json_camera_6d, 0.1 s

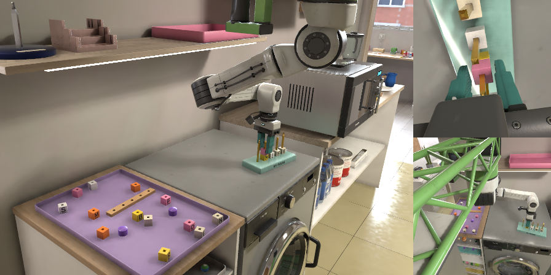R 233 44 1459, -3 94 35, 65 28 -70, 33. Base. Camera 624, 3 -93 -35
{"arm": {"position": [0.233, 0.044, 1.459], "rotation": [0.755, -0.204, 0.623, 0.654, 0.284, -0.701], "gripper": 0.033}, "base": [0.000, 0.000, 0.000]}

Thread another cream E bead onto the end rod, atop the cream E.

{"arm": {"position": [0.234, 0.014, 1.448], "rotation": [0.756, -0.205, 0.622, 0.654, 0.285, -0.700], "gripper": 0.033}, "base": [0.000, 0.000, 0.000]}
